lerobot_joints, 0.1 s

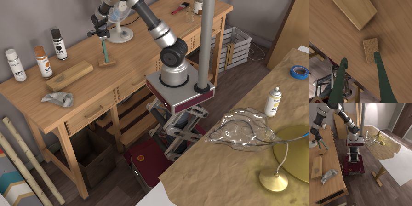R joints 53 34 -12 109 12 38 -58, 272 -430 961, 0 0 -100, -25 -97 0, 87. Torso joints 238. Camera 789 1158 2111, -34 -64 -69, -87 50 -3
{"j1.pos": 53.1, "j2.pos": 33.5, "j3.pos": -11.5, "j4.pos": 109.5, "j5.pos": 11.9, "j6.pos": 37.6, "j7.pos": -57.6, "grip.pos": 91, "t1.pos": 238.0}

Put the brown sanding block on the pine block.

{"j1.pos": 56.9, "j2.pos": 36.8, "j3.pos": -11.3, "j4.pos": 105.1, "j5.pos": 12.1, "j6.pos": 38.7, "j7.pos": -59.9, "grip.pos": 91, "t1.pos": 238.0}
